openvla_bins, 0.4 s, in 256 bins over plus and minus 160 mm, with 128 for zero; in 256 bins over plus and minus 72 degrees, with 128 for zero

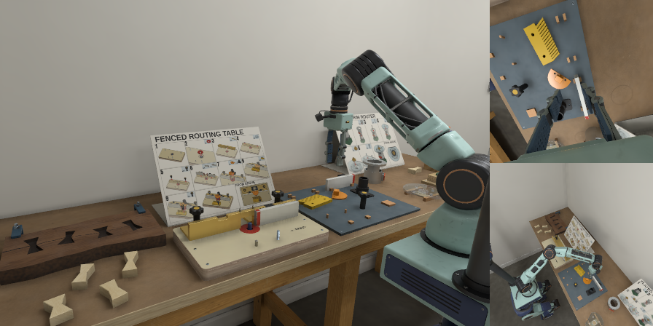R 352 -16 1289, -1 96 27, -50 -24 83, 47. Base. Camera 474, 2 -96 -28

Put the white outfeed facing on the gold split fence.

167 127 176 128 128 128 87 128 128 128
